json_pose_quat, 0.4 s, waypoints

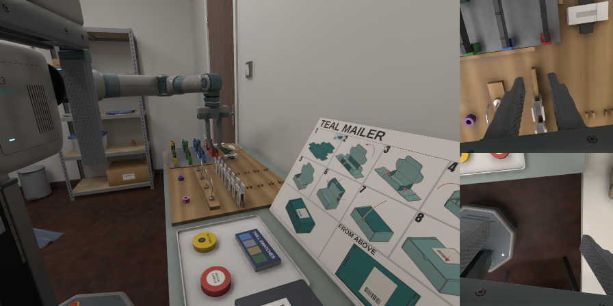R 457 -392 277, 0 0 -100, 0 -100 0, 128. L 591 336 113, 0 0 -100, 97 25 0, 33. Base. Camera 612 -589 352, 5 96 -29, 100 -6 -3
{"right": {"position": [0.457, -0.392, 0.277], "rotation": [0.000, -1.000, 0.000, 0.001], "gripper": 0.128}, "left": {"position": [0.591, 0.336, 0.113], "rotation": [0.000, -0.613, -0.790, -0.001], "gripper": 0.033}, "base": [0.000, 0.000, 0.000]}

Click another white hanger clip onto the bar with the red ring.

{"right": {"position": [0.457, -0.393, 0.277], "rotation": [0.001, -1.000, 0.000, 0.001]}, "left": {"position": [0.603, 0.267, 0.108], "rotation": [-0.002, -0.614, -0.790, 0.000]}}
